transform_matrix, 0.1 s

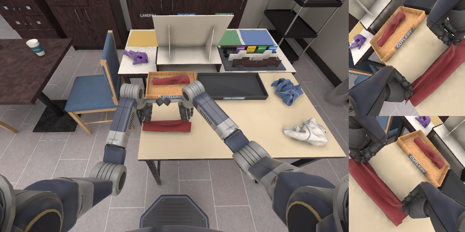R 524 -49 53, -34 -8 -94, 91 21 -35, 0, tips 15 40 125, 21 52 126, 4 49 126, -12 47 122, -27 49 109. L 523 137 51, -34 6 -94, -92 18 35, 0, tips 15 -39 126, 22 -51 126, 3 -47 126, -13 -47 122, -27 -49 110. Base. Head 0 56. Camera 105 0 706, 56 0 -83, 0 -100 0
right matrix: -0.220 0.914 -0.341 0.524 0.976 0.205 -0.078 -0.049 -0.001 -0.350 -0.937 0.053; gripper: 0.000; thumb: 0.015 0.040 0.125; index: 0.021 0.052 0.126; middle: 0.004 0.049 0.126; ring: -0.012 0.047 0.122; little: -0.027 0.049 0.109
left matrix: -0.193 -0.920 -0.341 0.523 -0.981 0.182 0.063 0.137 0.005 0.347 -0.938 0.051; gripper: 0.000; thumb: 0.015 -0.039 0.126; index: 0.022 -0.051 0.126; middle: 0.003 -0.047 0.126; ring: -0.013 -0.047 0.122; little: -0.027 -0.049 0.110
base: 0.000 0.000 0.000
head: 0.000 0.979

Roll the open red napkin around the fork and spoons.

right matrix: -0.220 0.907 -0.359 0.531 0.976 0.205 -0.078 -0.049 0.002 -0.367 -0.930 0.049; thumb: 0.016 0.058 0.119; index: 0.020 0.040 0.122; middle: 0.004 0.045 0.124; ring: -0.012 0.048 0.122; little: -0.028 0.050 0.109
left matrix: -0.193 -0.910 -0.366 0.529 -0.981 0.179 0.071 0.137 0.002 0.373 -0.928 0.047; thumb: 0.017 -0.058 0.119; index: 0.021 -0.042 0.122; middle: 0.004 -0.044 0.124; little: -0.028 -0.050 0.109
